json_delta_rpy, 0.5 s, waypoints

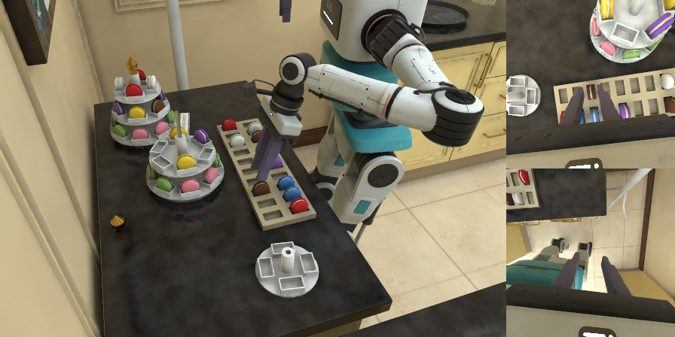R 240 -179 249, 0 0 -100, 0 -100 0, 50. L 385 386 86, 31 7 -95, 20 -98 0, 31. Base. Camera 472 1120 707, -7 -76 -64, -99 10 -1

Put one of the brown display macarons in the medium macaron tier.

{"right": {"position": {"x": 0.3, "y": 0.2, "z": -0.2}, "rotation": {"roll": -0.1, "pitch": 0.0, "yaw": 0.0}}, "left": {"position": {"x": -7.0, "y": -0.7, "z": -16.4}, "rotation": {"roll": -0.1, "pitch": 0.3, "yaw": 0.0}}}
